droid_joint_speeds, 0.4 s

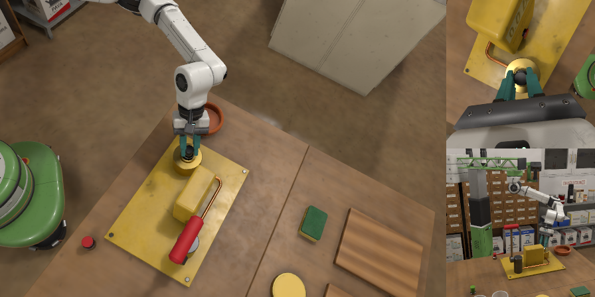R joints -19 71 93 88 -84 -65 -148, 743 -334 100, -7 -42 -91, -99 16 0, 26. Torso joints 554. Camera 571 -714 897, 30 40 -87, 94 -30 18

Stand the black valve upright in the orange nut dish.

[-0.19, 0.12, -0.14, 0.11, -0.08, -0.16, -0.08, 1.00, 0.000]
